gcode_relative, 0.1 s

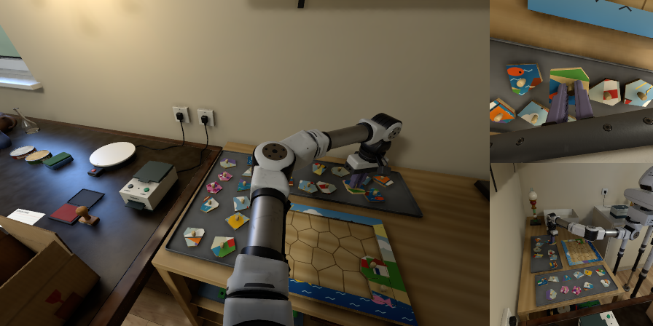R 807 -281 75, 0 0 -100, -35 94 0, 11. Base. Camera 254 15 561, 77 14 -62, 18 -98 0

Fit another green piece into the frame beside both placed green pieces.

G91 G1 X-15.8 Y2.6 Z1.3 A0.0 B0.1 C9.0 S0.1
